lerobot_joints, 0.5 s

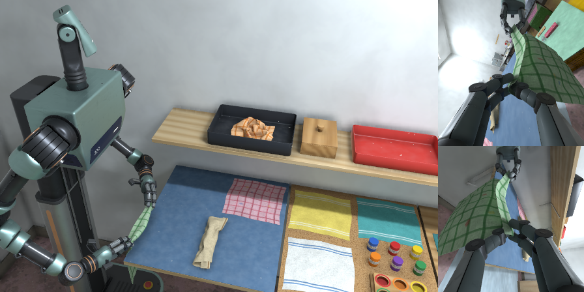R joints -46 16 99 115 -59 -108, 213 -117 838, 47 86 -19, 37 0 93, 0, tips 0 -7 146, 12 4 148, -12 1 146. L joints -46 13 100 111 -59 -107, 212 103 837, 46 -87 -19, -37 0 -93, 0, tips 0 5 146, 12 -4 147, -12 -2 147. Torso joints 781. Base. Camera 754 -1015 1975, -18 80 -56, 97 23 2
{"right_j1.pos": -45.9, "right_j2.pos": 15.8, "right_j3.pos": 99.3, "right_j4.pos": 114.5, "right_j5.pos": -58.5, "right_j6.pos": -108.0, "right_grip.pos": 0, "right_thumb_x.pos": 0.0, "right_thumb_y.pos": -7.0, "right_thumb_z.pos": 146.0, "right_index_x.pos": 11.5, "right_index_y.pos": 4.3, "right_index_z.pos": 147.6, "right_middle_x.pos": -11.5, "right_middle_y.pos": 1.1, "right_middle_z.pos": 146.4, "left_j1.pos": -45.8, "left_j2.pos": 13.3, "left_j3.pos": 99.9, "left_j4.pos": 111.2, "left_j5.pos": -58.8, "left_j6.pos": -107.0, "left_grip.pos": 0, "left_thumb_x.pos": 0.0, "left_thumb_y.pos": 5.3, "left_thumb_z.pos": 145.7, "left_index_x.pos": 11.5, "left_index_y.pos": -3.6, "left_index_z.pos": 146.8, "left_middle_x.pos": -11.5, "left_middle_y.pos": -1.8, "left_middle_z.pos": 147.4, "t1.pos": 781.3, "forward.pos": 0.0, "left.pos": 0.0, "turn_left.pos": 0.0}

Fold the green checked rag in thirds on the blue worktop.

{"right_j1.pos": -49.1, "right_j2.pos": 17.8, "right_j3.pos": 105.1, "right_j4.pos": 120.2, "right_j5.pos": -58.0, "right_j6.pos": -116.3, "right_grip.pos": 0, "right_thumb_x.pos": 0.0, "right_thumb_y.pos": 10.4, "right_thumb_z.pos": 136.1, "right_index_x.pos": 11.5, "right_index_y.pos": -11.0, "right_index_z.pos": 140.1, "right_middle_x.pos": -11.5, "right_middle_y.pos": -10.4, "right_middle_z.pos": 139.7, "left_j1.pos": -49.0, "left_j2.pos": 14.9, "left_j3.pos": 105.5, "left_j4.pos": 116.7, "left_j5.pos": -58.6, "left_j6.pos": -115.5, "left_grip.pos": 0, "left_thumb_x.pos": 0.0, "left_thumb_y.pos": -12.2, "left_thumb_z.pos": 136.5, "left_index_x.pos": 11.5, "left_index_y.pos": 9.4, "left_index_z.pos": 140.4, "left_middle_x.pos": -11.5, "left_middle_y.pos": 12.8, "left_middle_z.pos": 140.0, "t1.pos": 781.3, "forward.pos": 0.0, "left.pos": 0.0, "turn_left.pos": 0.0}
